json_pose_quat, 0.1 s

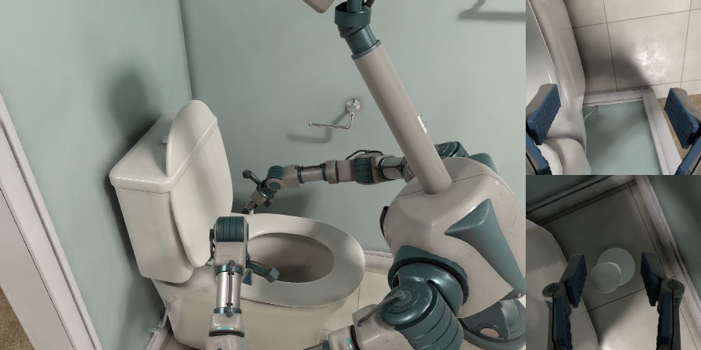R 773 -426 364, 54 -7 -84, -18 -98 -3, 53. L 539 102 549, 0 0 -100, 0 100 0, 96. Base. Camera 161 719 1411, 36 -74 -57, -91 -42 -3
{"right": {"position": [0.773, -0.426, 0.364], "rotation": [0.012, 0.954, -0.089, 0.286], "gripper": 0.053}, "left": {"position": [0.539, 0.102, 0.549], "rotation": [0.002, 0.001, -1.000, 0.001], "gripper": 0.096}, "base": [0.000, 0.000, 0.000]}

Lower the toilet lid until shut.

{"right": {"position": [0.769, -0.425, 0.376], "rotation": [0.012, 0.954, -0.089, 0.285]}, "left": {"position": [0.538, 0.102, 0.550]}}
